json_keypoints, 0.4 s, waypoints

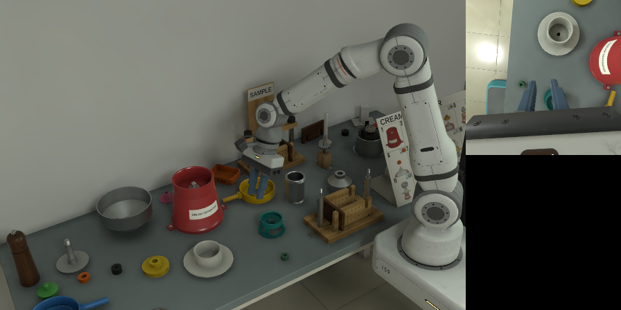R 377 -340 198, 30 5 -95, 16 -99 0, 23. Base. Camera 1048 686 1065, -43 -74 -52, -84 54 -6
{"arm": {"points": [340.6, -346.2, 312.5, 373.6, -318.7, 198.4, 380.6, -361.5, 198.3]}, "base": [0.0, 0.0, 0.000]}

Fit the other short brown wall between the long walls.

{"arm": {"points": [340.3, -346.3, 312.5, 373.3, -318.8, 198.4, 380.3, -361.6, 198.3]}, "base": [-53.7, -0.2, -0.008]}
